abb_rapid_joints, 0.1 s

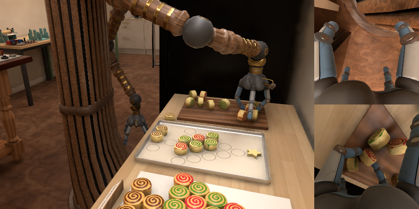R joints 18 68 -97 69 71 -76 -116, 750 -20 934, 1 0 -100, -99 15 0, 46, tips 0 -32 179, 141 0 162, 0 33 179, -139 0 163. L joints -32 -43 5 84 6 -41 86, 66 298 524, -1 0 -100, -47 -88 0, 195, tips 0 110 179, 110 0 179, 0 -110 179, -110 0 179. Torso joints 522. Base. Camera 540 -1284 1442, -19 91 -38, 98 20 0
T_ROB_R: MoveAbsJ [17.7,68.1,-96.8,69.4,71.1,-76.0,-116.0], vmax, fine, tool0;
T_ROB_R: g_MoveTo 46.1;
T_ROB_R: Set_thumb [0.0,-32.4,178.9];
T_ROB_R: Set_index [140.6,0.0,162.2];
T_ROB_R: Set_middle [0.2,33.3,178.8];
T_ROB_R: Set_ring [-139.4,0.0,163.0];
T_ROB_L: MoveAbsJ [-32.1,-43.5,5.2,83.9,5.7,-40.8,86.1], vmax, fine, tool0;
T_ROB_L: g_MoveTo 195.4;
T_ROB_L: Set_thumb [0.0,109.7,178.9];
T_ROB_L: Set_index [109.7,0.0,178.8];
T_ROB_L: Set_middle [0.0,-109.8,178.8];
T_ROB_L: Set_ring [-109.8,0.0,178.8];
Set_torso [522.0];
Set_base [0.0,0.0,0.0];

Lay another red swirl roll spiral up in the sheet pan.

T_ROB_R: MoveAbsJ [18.0,68.7,-96.4,70.3,71.4,-76.8,-115.7], vmax, fine, tool0;
T_ROB_R: g_MoveTo 31.1;
T_ROB_R: Set_thumb [0.0,-28.2,177.5];
T_ROB_R: Set_index [135.6,0.0,166.2];
T_ROB_R: Set_middle [0.2,27.3,176.8];
T_ROB_R: Set_ring [-132.4,0.0,168.0];
Set_base [-0.1,-0.1,0.0];
